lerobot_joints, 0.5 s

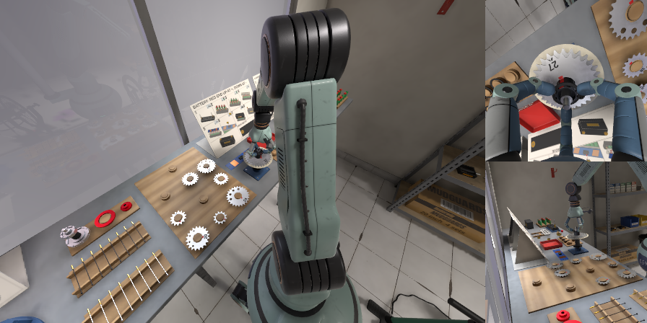R joints 45 20 110 7 46 -78, 312 -321 126, 0 0 -100, 89 46 0, 38, tips 0 -27 132, 23 13 132, -23 14 132. Torso joints 280. Base. Camera 22 149 673, 42 -52 -74, -77 -63 0
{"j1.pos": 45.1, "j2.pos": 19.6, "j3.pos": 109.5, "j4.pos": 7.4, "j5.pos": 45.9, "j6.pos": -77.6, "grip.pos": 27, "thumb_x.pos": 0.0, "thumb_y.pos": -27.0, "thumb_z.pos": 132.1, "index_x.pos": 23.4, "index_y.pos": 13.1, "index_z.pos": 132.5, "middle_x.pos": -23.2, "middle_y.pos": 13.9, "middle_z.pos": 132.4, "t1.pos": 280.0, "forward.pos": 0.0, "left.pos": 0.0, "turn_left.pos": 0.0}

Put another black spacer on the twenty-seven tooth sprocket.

{"j1.pos": 44.9, "j2.pos": 20.8, "j3.pos": 110.1, "j4.pos": 7.6, "j5.pos": 44.1, "j6.pos": -77.8, "grip.pos": 16, "thumb_x.pos": 0.0, "thumb_y.pos": -25.6, "thumb_z.pos": 131.8, "index_x.pos": 20.3, "index_y.pos": 11.7, "index_z.pos": 131.0, "middle_x.pos": -20.2, "middle_y.pos": 11.0, "middle_z.pos": 130.4, "t1.pos": 280.0, "forward.pos": 0.0, "left.pos": 0.0, "turn_left.pos": 0.0}
